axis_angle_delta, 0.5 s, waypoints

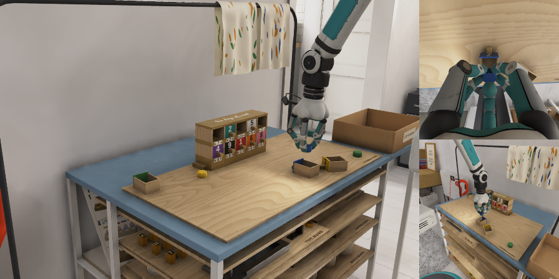R 483 -129 101, 5 -1 -100, -94 -35 -5, 25, tips 0 -20 146, 20 -6 147, 13 16 148, 13 -17 93, -19 -6 148. Base. Camera 83 1043 487, 51 -80 -30, -84 -54 1

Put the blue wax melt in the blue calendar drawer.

position: 0.0 0.0 -3.8; rotation: -0.58 0.18 0.79 0.1; gripper: 1.0; thumb: 0.0 0.2 -0.1; index: -0.1 0.0 0.0; middle: -1.1 -1.2 -0.8; ring: -0.1 0.0 0.0; little: 1.2 0.7 -0.7
base: 0.0 0.0 0.0
